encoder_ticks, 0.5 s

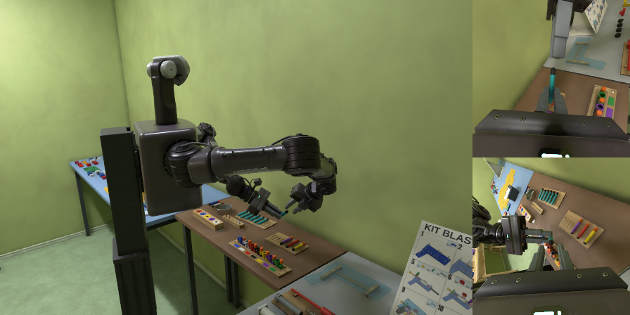R joints 101 38 -120 90 -31 45 104, 490 -38 210, -25 70 -67, 73 -32 -60, 26. L joints 82 48 -124 126 11 -44 -122, 465 22 164, 69 -48 -55, -71 -62 -35, 9. Torso joints 729. Base. Camera -94 -1100 741, 32 91 -26, 94 -34 -5
3193,2480,678,3078,1692,2565,3227,26,2976,2593,632,3478,2175,1543,656,9,729,0,0,2048

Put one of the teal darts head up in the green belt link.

3192,2477,679,3076,1691,2564,3228,26,2972,2591,626,3475,2199,1554,630,9,729,0,0,2048
